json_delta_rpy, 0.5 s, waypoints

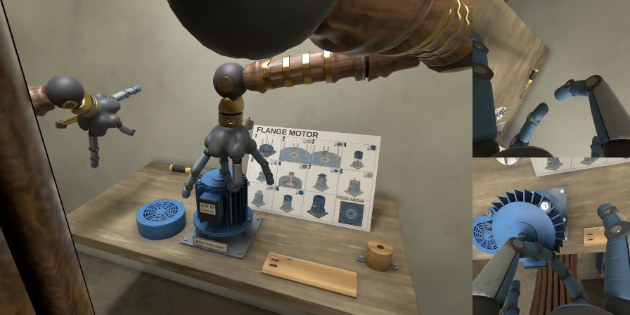R 492 -34 192, 4 6 -100, -77 -63 -7, 4, tips 0 -11 162, 118 0 176, 0 13 161, -118 0 177. L 581 410 289, 78 26 -57, -6 94 34, 24, tips 0 22 163, 144 0 160, 0 -22 163, -146 0 157. Base. Camera -138 -316 569, 85 35 -39, 37 -93 -2

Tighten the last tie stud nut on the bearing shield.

{"right": {"position": {"x": -0.9, "y": -0.1, "z": -0.6}, "rotation": {"roll": 1.1, "pitch": 0.9, "yaw": -6.6}, "grip": 0.00, "thumb": {"thumb_x": 0.0, "thumb_y": 5.0, "thumb_z": -4.0}, "index": {"index_x": -1.7, "index_y": 0.0, "index_z": 1.1}, "middle": {"middle_x": 0.1, "middle_y": -6.0, "middle_z": -4.0}, "ring": {"ring_x": 1.8, "ring_y": 0.0, "ring_z": 0.6}}, "left": {"position": {"x": -0.1, "y": -0.4, "z": 0.2}, "rotation": {"roll": 0.1, "pitch": 0.0, "yaw": 0.0}, "grip": 0.13, "thumb": {"thumb_x": 0.0, "thumb_y": -0.1, "thumb_z": 0.0}, "index": {"index_x": 2.8, "index_y": 0.0, "index_z": -2.8}, "middle": {"middle_x": -0.4, "middle_y": -0.3, "middle_z": 0.0}, "ring": {"ring_x": -0.1, "ring_y": 0.0, "ring_z": 0.0}}}
